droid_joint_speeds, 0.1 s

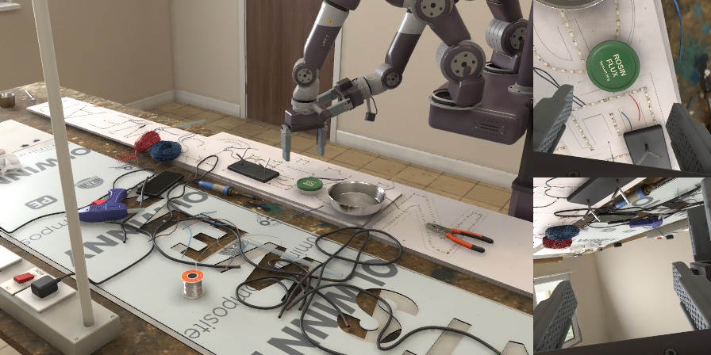R joints -50 25 56 76 0 -44 1, 428 251 212, 59 71 -39, -76 65 1, 94. L joints 31 33 24 100 1 23 -61, 385 381 132, 0 -1 -100, 50 87 -1, 92. Torso joints 800. Camera -441 1611 743, 56 -72 -42, -79 -61 0

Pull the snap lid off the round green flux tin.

[0.00, 0.00, 0.00, 0.00, 0.00, 0.00, 0.00, 0.00, 0.02, 0.10, 0.15, 0.05, 0.02, -0.30, 0.04, 0.00, 0.000]
